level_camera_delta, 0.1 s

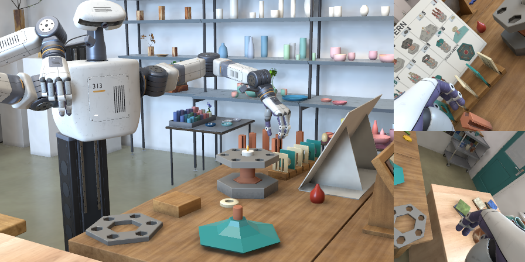R -356 228 1401, 0 100 0, 29 0 -96, 67, tips 15 6 124, 24 88 125, 7 88 126, -10 41 66, -21 39 59. L 285 428 1942, 0 100 0, -61 0 79, 44, tips 15 -17 124, 24 -76 125, 6 -76 125, -10 -40 66, -22 -39 59. Base. Camera 547, 0 21 98, 100 2 0

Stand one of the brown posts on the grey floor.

R500500500500500500501t500500500i500500500m500500500r500500500l500500500 L499516499501499500492t500496500i500505500m500505500r500500500l500500500
